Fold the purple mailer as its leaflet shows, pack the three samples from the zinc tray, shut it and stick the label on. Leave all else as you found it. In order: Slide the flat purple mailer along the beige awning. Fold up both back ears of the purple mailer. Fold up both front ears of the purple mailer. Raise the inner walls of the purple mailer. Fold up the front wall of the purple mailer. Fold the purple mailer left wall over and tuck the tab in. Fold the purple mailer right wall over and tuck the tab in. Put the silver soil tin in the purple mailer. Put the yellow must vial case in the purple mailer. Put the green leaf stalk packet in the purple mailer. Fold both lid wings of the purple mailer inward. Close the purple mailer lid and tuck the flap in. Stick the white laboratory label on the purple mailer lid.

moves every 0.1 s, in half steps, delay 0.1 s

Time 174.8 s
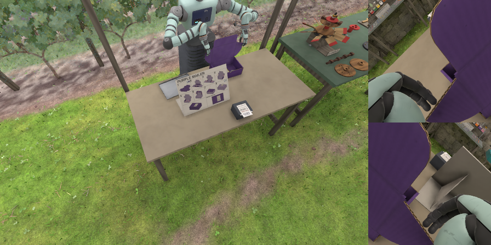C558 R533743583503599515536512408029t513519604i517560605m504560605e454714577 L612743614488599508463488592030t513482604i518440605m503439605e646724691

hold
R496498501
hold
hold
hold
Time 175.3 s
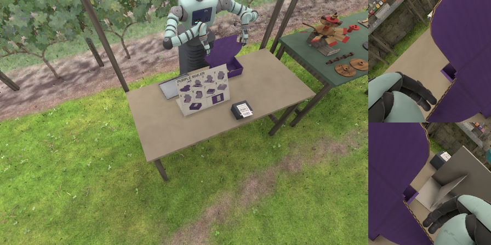C558 R533743583503599515537512408029t513519604i517561605m504560605e453715577 L612743614488599508463488592030t513482604i518440605m503439605e646724691

R498496498t500505500i500496500m500495500 L498496498t500495500i500506500m500505500
R497496497502500500500 L497496495502500500500
R497498495t500505500m500495500 L497498495t500495500i500506500m500506500
R497498497t500505500i500496500m500494500 L497496497t500496500i500506500m500506500
Ri500496500m500495500 L496496499500500502500t500496500i500506500m500506500
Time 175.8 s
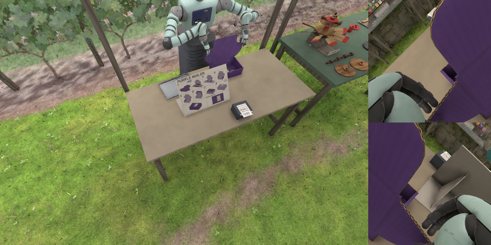C558 R533743582503599516536513408021t513523604i517557605m504556605e453715577 L611743613488599509463487592021t513478604i518445606m503444606e646723689

Rt500504500m500494500 Li500506500m500506500
Rt500504500i500496500m500494500 L498498502t500496500i500506500m500506500
Rt500504500i500496500m500494500 Lt500496500i500506500m500506500
Rt500504500i500496500m500494499 Lt500496500i500507500m500506500
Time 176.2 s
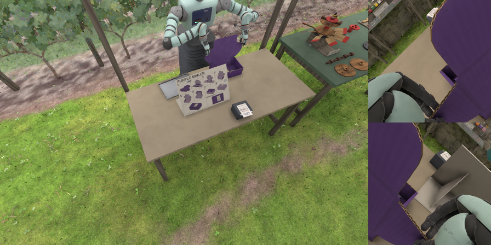C558 R533743582503599516537513408012t513527605i517553605m504549606e453715577 L611743613487599510463486592011t513474604i518451606m503451606e646723689

R498498500500498500500t500505500i500496500m500494499 L498496500500502498500t500495500m500506499
R499498496500488500500t500505500i500496500m500496500e497522507 L499496496498512498500t500495500
R503496493498476498500t499500500i500496500m499500500 L500496492496524499500t500499499m500501499
R508498488495462497500i500495500 L501498485496538499500t501488495i499509496m500504498e485536495
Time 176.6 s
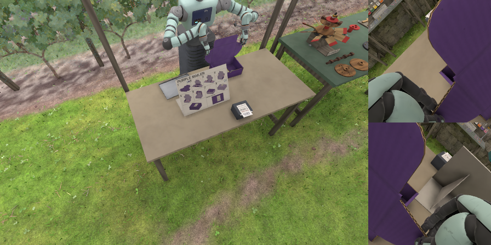C558 R533743581503599516540513409003t513530605i517548605m504544606e452717578 L611743612488599509467487594001t513470605i518457606m503457606e645724689

R511498483493450495500t500499499i500495500m500501499 L500498482494550499500t503477489i498517492m501507496e479542490
R513498483492446493500t500504499i500498500m500499500 L497498478490554500500t504470484i498521488m501510494e477542487
R515498484492446491500t502516495i500494497m501495498 L495496475488554501500i498521488m501508495e478538482
R521498485489446488500t503527489i499487493m501491496 L492496473486554501500e477534476
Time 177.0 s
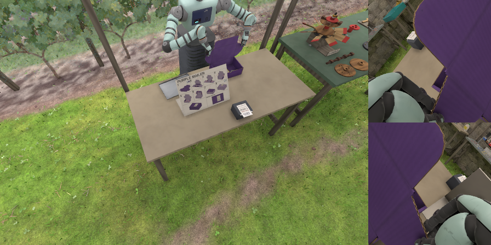C558 R536743578501599512569508428003t512529605i517544606m503544605e450726581 L612743608491599508501492600000t514468604i518458605m504460604e642732688

R525498484489446486500t505533483i499481489m501490494 L490498472484554503500i498522488m501505497e475532471
R528498488492446483500i499482490 L484498473483554506500i498521489e474530467
R529500492494446481500m500491495 L482498473483554508500e474526465
R529500494493448479500 L482500473484552512500i498520489m501508496e473522461
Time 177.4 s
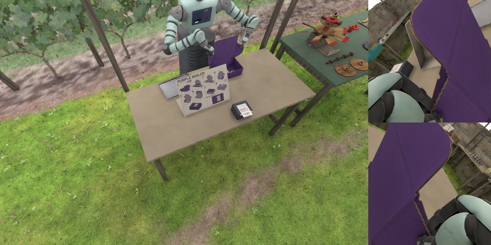C558 R541743574507599508592497461000t512532604i517542604m504541604e452735585 L610743602490600500540504591000t513468604i517459605m503459604e637739682

R531502491495450478500i499484491 L482504471483550514500e473518459
R534508487502452473500m500489493 L483510467482548520500e470516453
R537516482508456470500 L486518462485544528500m498510493e467514450
R529528473515472472500m500487492 L496530460494528530500e469510451
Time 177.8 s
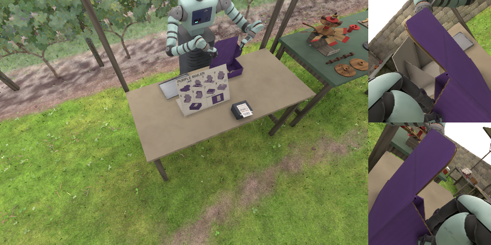C558 R548744571521597511598479498000t511533604i518542604m504543605e457741589 L607744594478597493570521568000t512468603i518459605m507458605e631743674

R521538465518488480500 L508540459502514526500t505473486m498512492e472506457
R516544462519494484500 L512546463505506523500e473502459
R515548464519496486500t508528485m502484490 L515548464505502523500
R512550471519500492500 L512550471508500519500
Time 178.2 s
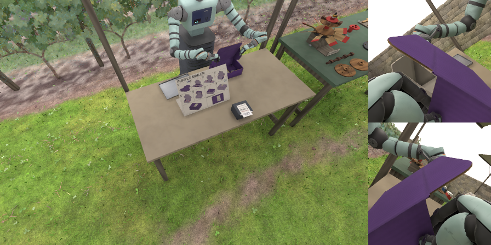C558 R554751564534590527592462508000t510535603i518543604m503545606e465745591 L608751585457590497573537558000t511467603i518458605m503456606e625743663

R511552475516502499500t508526486m501483489 L509552476511496512500
R508552480515504501500 L510552479510494510500
R505548485513506501500 L507546484510494508500
R502538489508506500500 L504536491507494505500
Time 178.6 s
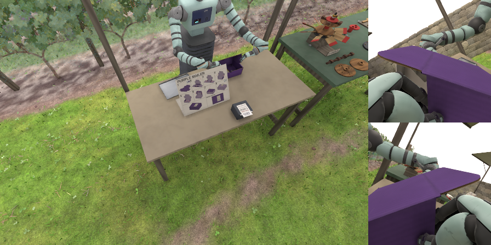C558 R557762558537584540591460501000t512535603i518544604m504545607e472745591 L610762579446584504568540562000t514468603i518458605m502456606e622741655

R501526494504504499500 L503524495503496503500
R498514498t504526487i498482492m501482488 L502512498500496502500
R496504501500502498500 Lt499472486m502510495
hold
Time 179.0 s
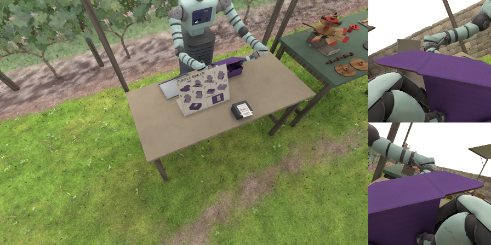C558 R558768556536582544592461497000t514534603i518545604m504546607e475744591 L611768577444582507565539565000t517468604i518457605m502459604e620739652

hold
Lt498479491i498516492m500508496
Rm502481487 L499496504t499492498i499506498m499503499
Lt500501500i500499500m499499500
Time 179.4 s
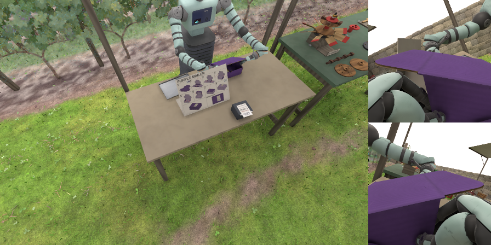C558 R558768556535582544592462497000t514534604i518545605m503546607e475744591 L611768577444583506565539565000t517468604i518458605m505459604e620740652

Li500499500m500498500
Lt500501499i500499499m500497500
Lt500502499i500499499m500497500
Lt499505500i500494499m500492500
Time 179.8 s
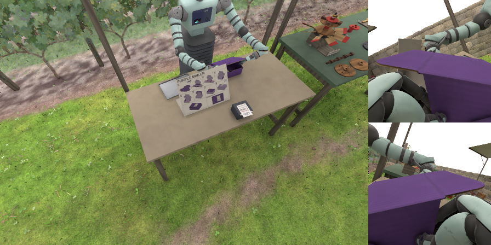C558 R558768556536582544592462497000t514534604i518544605m503546607e475744591 L611768577444582506565540565003t517471604i518455606m504457604e620740652

Rt503527487m501480486 Lt497512500i500485499m500487500
Lt497517501i500482500m500482500
Lt497519501i500481501m500480500
Lt498519500i500480500m500482500
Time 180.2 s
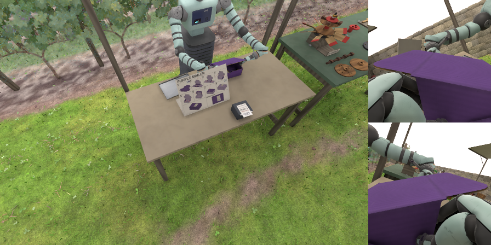C558 R557768556536582544592461497000t513534604i518543605m504545607e475744591 L611768577444582506565540565024t515480604i518443605m503445604e620740652

Lt499518500i499477499m500481500
Rt503527486i498485492m501479485 Lt500518499i499473497m500481501
Lt500514498i499476494m500483500
Lt500508499i500484494m500489500
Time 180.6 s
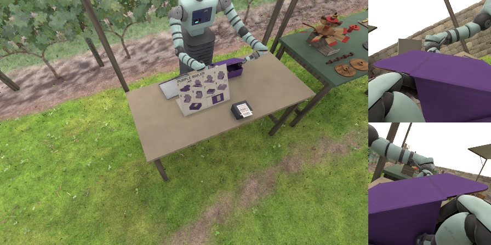C558 R557768556536582544592461497000t513534604i518543605m504545607e475744592 L611768577443582506565540565071t513502605i517416605m503421605e620740652

hold
Li501499499
Rt503526487m502479484 Li501504502
Li501508504
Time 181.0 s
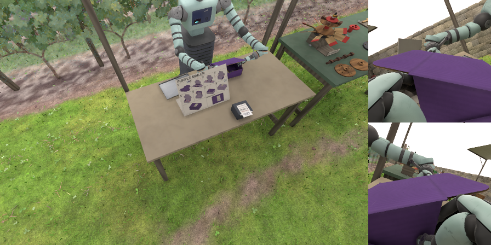C558 R557768555537582544592461497000t513534604i518543604m503545607e475744592 L611768577443582506564540565081t513510603i517402599m503411605e620740652

Li500511505
Li500511504
Ri498486493m502478483 Li500509503
Li501507502
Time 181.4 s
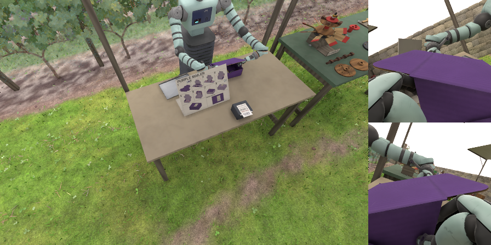C558 R557768556537582544592461497000t513534604i518543604m503545606e475744592 L611768577443582506564540565081t513510603i517414605m503411605e620740652

Li501506502
hold
hold
Li500501500
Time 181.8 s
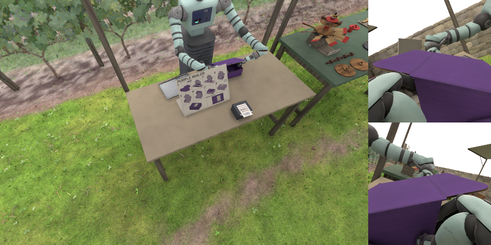C558 R557768555536582544592461497000t513534604i520543604m504545606e475744592 L611768577443582506564540565081t513510603i518420607m503411605e620740652

hold
Li500499499
Li500498499
hold
Li499500500
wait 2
Li500501501
hold
Li501500500
Li501499499
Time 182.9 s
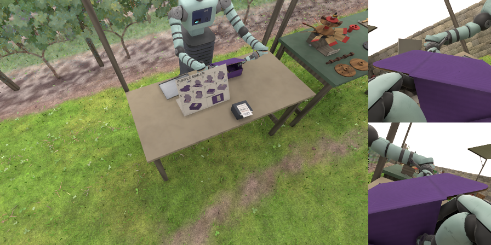C558 R557768555537582544592461496000t513534604i520543604m504545606e475744592 L611768577443582506564540565081t513510603i517421607m503411605e620740652

Li501497499
hold
Li500499500
Li500499500
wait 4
Rt504526488i497487494
hold
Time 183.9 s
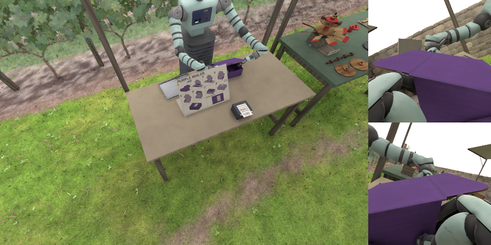C558 R557768555537582544592461496000t513534604i520543604m504545606e475744592 L611768577443582506564540565081t513510603i518418606m503411605e620740652

hold
Rt505526487i501488495
hold
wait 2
L503490497497498497500
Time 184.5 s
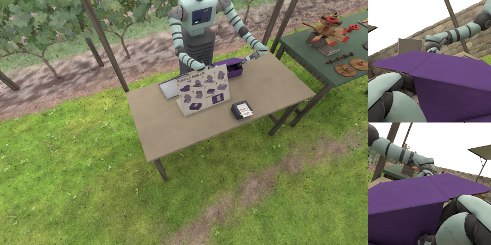C558 R557768556537582543592461497000t511534604i514544604m503545606e475745592 L611768577443582506564540565081t513510603i517418606m503411605e620740652

L512484491495494495500
L525480493490490494500
L536478496488486490500
L542480505488486490500
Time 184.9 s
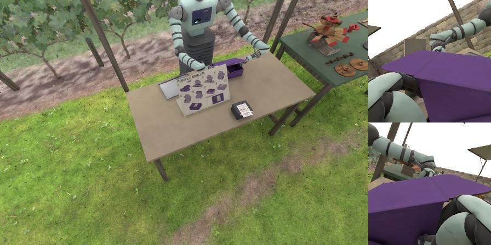C558 R557768555537582543592460497000t512534604i514544605m503545606e475745592 L616765575447585499562540567081t513510603i517418606m503411605e621739653

L544478513488486490500
L528458525488478484500
L508434535489470476500i500496499
L494414546489462468500i500494499e520532584
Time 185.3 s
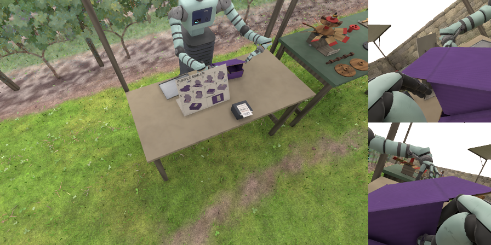C558 R557768555537582543592461497000t512534604i514544605m503545606e475745592 L624758578458589484556539573081t513510603i518417606m503411605e625742662

L481406547488454464500e516522574
L454426524491442475500i500497499e498524549
L426450498492432490500e472532512
Rt504525488i502487494m502479484 L406466479493428497500e447540473
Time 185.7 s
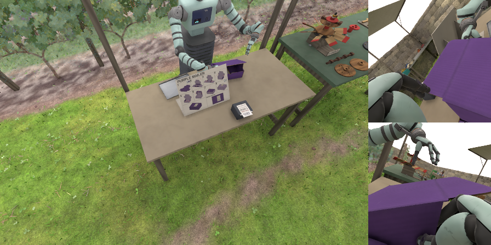C558 R557768556537582543592461497000t512534604i514544605m503545606e475744592 L618742584489594468532534588081t513510603i518413605m503411605e628748678

L398474471492426502500e424540441
L401486468490436502500e410536431
L409500468492450502500
L422522470496472501500
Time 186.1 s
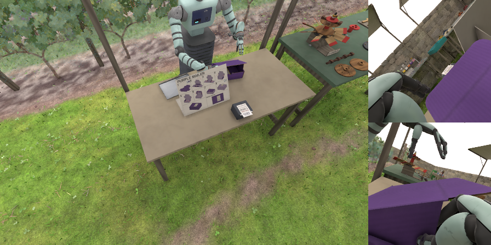C558 R557768556537582544592461497000t512534604i514544605m503544606e475745592 L597738577506592461486540591081t513510603i518414605m503411605e613757668

L436538471
L456536477
Rt502525488 L470526486
L484512493
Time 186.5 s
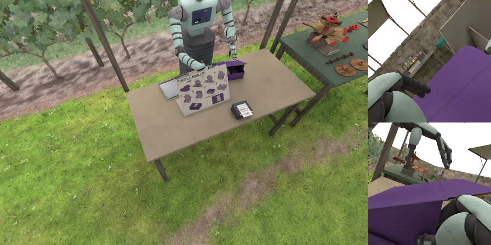C558 R557768556537582543592461497000t513534604i514544605m503544605e475745592 L585746571510591461479541589081t513510603i518414605m503411605e601760662

L496502499
hold
hold
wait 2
L503498503
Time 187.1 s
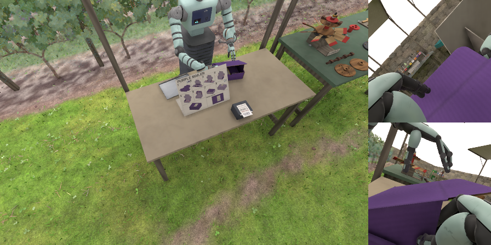C558 R557768556537582543592461497000t512534604i514544605m503544605e475745592 L584747570509591461479541589081t513510603i518414605m503411605e600761662

hold
Rt501525488i502486494 L502496502
hold
hold
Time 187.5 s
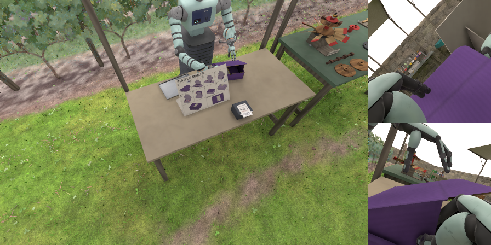C558 R557768556537582544592461497000t513534604i518544605m503544605e475745592 L584747570509591461479541589081t513510603i518414605m503411605e600761662

Ri497489495
hold
L498498500
L502498491500508500500
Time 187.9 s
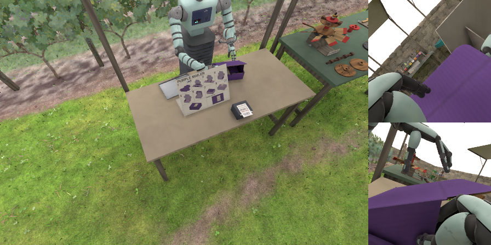C558 R557768556537582544592461497000t513534604i518544605m503544605e475745592 L584747570509591460479541589081t513510603i518414605m503411605e600761662

Ri499487494 L506500478500518500500
L508502470500524500500
L507502468500526500500
L507500474500524500500e539472492
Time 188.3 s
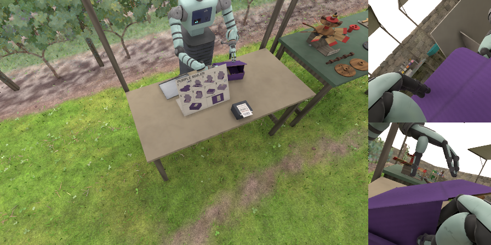C558 R557768556537582544592461497000t512534604i514544605m503544605e475745592 L585748565504592460491540591081t513510603i518414605m503411605e605758661

Rt501524488i502486493 L504500483498518500500e529478494
L502498491e514488497
hold
Ri498489495 L498496502500500500500
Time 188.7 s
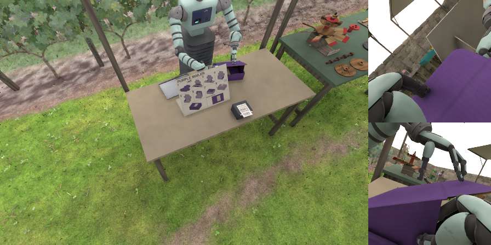C558 R557768555537582544592461497000t513534604i520544605m503544605e475745592 L586748561500591459501541591081t513510603i518414605m503411605e611753660

hold
Rt499519492i497492497m501486492
Rt499506498i499497499m501494497 L502500498502502500500
Rt500499500i501500500m500501500 L503502493504504499500
Rt500498500i501500499 L502502491
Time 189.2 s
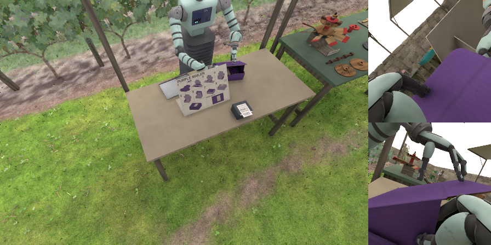C558 R557768555537582544592461497000t513534604i520545605m504544606e475744592 L586748561500592460502540592081t513510603i518414605m503411605e612753660

R498498502498502498500t500498500i501501499m499501499 L501502494502502502500
R498492498498510498500t500498499i501502499m500502499
R494490491496522499500t499495500i501506500m500507500 L498498502500502500500
R488486484494536501500t499489500i500512501m500512500 L498498502
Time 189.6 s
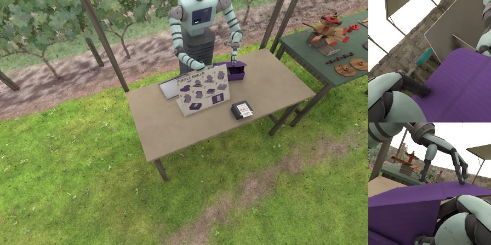C558 R557768555539582542592460494003t514530604i521546604m503546605e473746592 L587749559499592462503538592081t513510603i518414605m503411605e612752659

R482484481492542502500t499483500i498516501m500515500
R474482483490536500500t499481500i499518501m500517500
R466484485487526499500t500481500i498519500m500516500
R461486488486518501500t500482500i498519500m500518500
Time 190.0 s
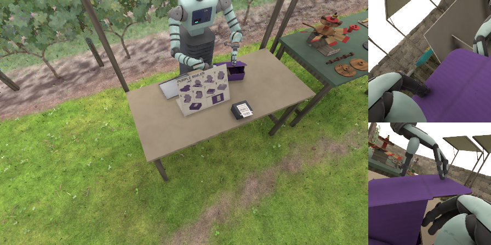C558 R554765550547585525587460472033t513516604i520562605m503561605e464751597 L587749559499592461504539592081t513510603i518414605m503410605e612752659

R458486497486512503500t500483500i498519499m500520500
R461484527485502505500t500485499i499516499m500519500e462516523
R464484559479492509500t500490499 L498498502502500500500
R458482583474488512500 L500502498506500499500
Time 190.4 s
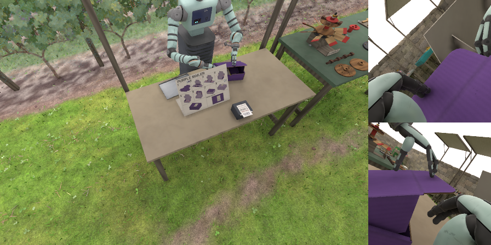C558 R545763550547588511585458468077t512495605i518585605m503583606e455754601 L587749559499592461504539592081t513510603i518414605m503410605e612752659

R457482597473484516500 L501506494508500500500
R475494604483480516500i499500500 L499510488514500499500m501500501
R496508607495478513500t500499500e478508521 L501516484518500498500
R514520605507478513500e499512516 L503520483520500500500
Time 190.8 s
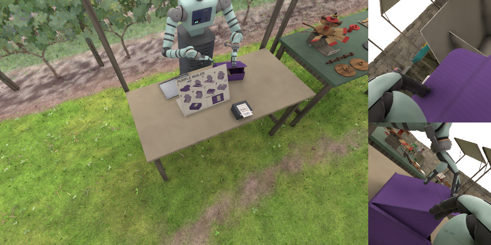C558 R537760569538593499592463485081t513490603i518589604m503589605e442756607 L586751558499595468504532595081t513510603i518414605m503410605e612750656

R528528602513476512500e514510507 L503520485520500500500
R541530594515476511500e531510500 L501518485520500498500
R556530580513478512500e552512493 L501520487518500498500
R580530550508482509500e578508483 L502520489518500500500m500500499
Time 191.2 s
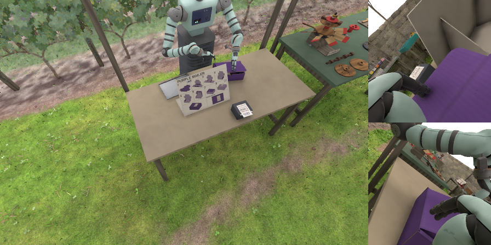C558 R541766591529595510596471498081t513489603i517589604m503589605e444759610 L587756554500598483504517598081t513510603i518414605m504410606e610746649

R600528519503484505500e597502477 L502522489520500500500m499500499
R608526506501484506500e606494479 L502522489518500498500
R605526502499486504500e605488484 L500522492518500498500
R591524497498488502500e592484488 L501520494516498499500m499499500
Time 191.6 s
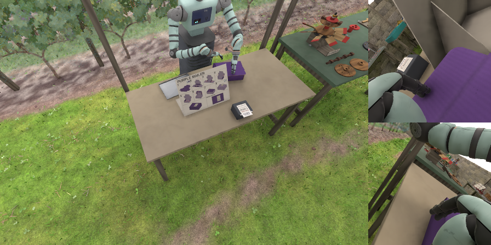C558 R561773598521596517597477510081t513489603i517589604m503589605e464759606 L587762552500600497504503600081t513510603i518414605m504411605e608742644

R574522490498492502500e572476482 L499516496514498499500
R543518483498496500500e540474475 L498512498510500500500
R515514476e515482483 L498506498508500498500
R503508483e505492493 L498502500504500499500
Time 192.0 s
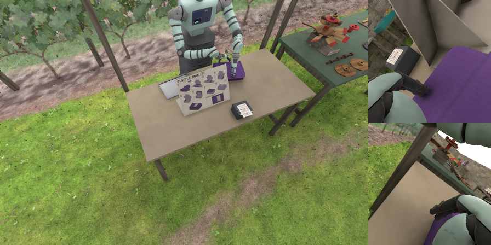C558 R577779596518597518596479517081t513489603i517589604m503589605e479755603 L588766551500600508504492600081t513510603i518414605m503410605e605739640

Re503498497
hold
hold
L502506498510500500500
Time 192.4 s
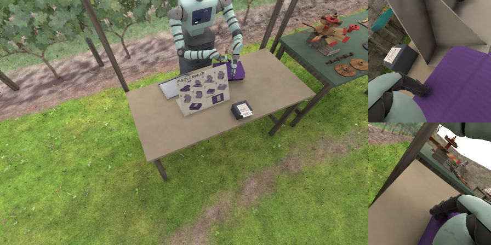C558 R578780594518597517596479517081t513489603i517589604m503590605e479754602 L587767551501600509504491599081t513510603i518414605m503410605e605739640

R500496498 L501518494522500499500
L499520494532500497500m500501501
R500498498 L499518496538500498500
L497518503540500497500
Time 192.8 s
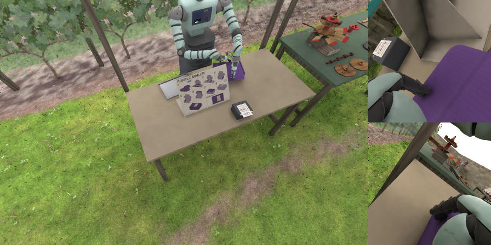C558 R578780594518597517596479517081t513489603i517589604m504590605e479754602 L588770550501597524504476597081t513510603i518414605m503409605e601733634

R500498500 L496516511538500498500
L498512519530500498500i500497499
L496508521518500498500m501503501
L500494508500500500500i501498499m501505501
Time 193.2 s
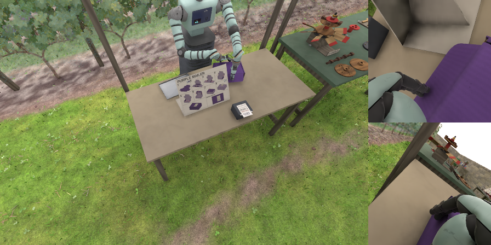C558 R578780593519597517596479517081t513489603i517589604m504590605e479754602 L587773552502587549503451587081t513510603i517412604m503407605e590719624

L503478493480500500500m501506501
Rm498500500 L504460489464500502500i501500500m501507501
L503446493453500502500i500499500
L503440497447500503500m500503500
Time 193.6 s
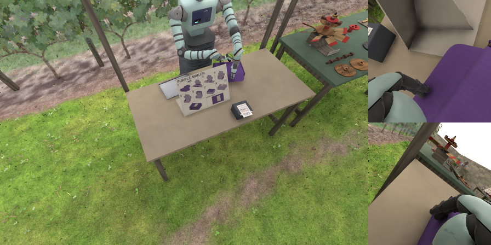C558 R578780593518597517596479517081t513489603i517589604m504590605e479754602 L588769550502593537503463593081t513510603i518412605m504411606e596725628

L502442498454500504500m500501500
L499458488488500503500m500499500
L499478476524500499500m500497500
L498490474536500498500
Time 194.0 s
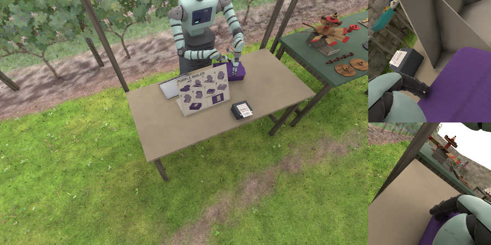C558 R578780594518597517596479517081t513489603i517589604m503590605e479754602 L588759547500599512504488599081t513511603i518411604m504414606e603732634

Rm501500500 L498496480530500498500
L499498494518500498500
L501496504
hold
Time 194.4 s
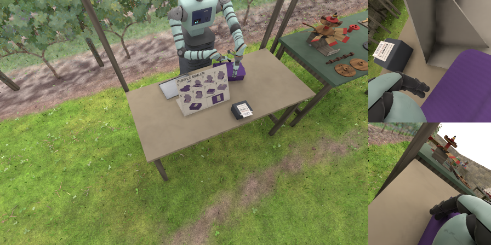C558 R578780593519597517596479517081t513489603i517589604m504590605e479754602 L588758543501594534504466594081t513510603i518411604m504411606e593715623

hold
hold
hold
hold
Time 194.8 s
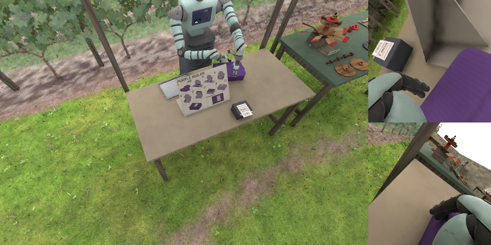C558 R578780593518597517596479517081t513489603i517589604m504590605e479754602 L588758543501594534504466594081t513510603i518411604m504411606e593714623

L497498507
hold
hold
L499496504
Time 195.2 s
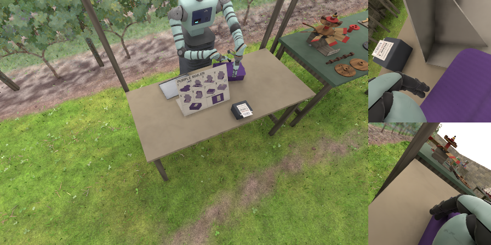C558 R578780593518597517596479517081t513489603i517589604m504590605e479754602 L588758543501594533504466594081t513510603i518411604m504411606e593715623

hold
L499502504496500501500
R500496498 L499514504492500500500
L498522502490500500500
R500498498 L500522502490500500500
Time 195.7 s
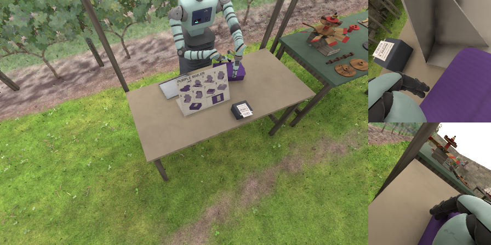C558 R578780593518597517596479517081t513489603i517589604m504590605e479754601 L588760543502595531504469595081t513510603i518411604m504411606e594718625

R500498498 L499514506498500500500
L495502515508500500500
L494492522518500500500
Rm499500500 L497488523524500499500i500502501
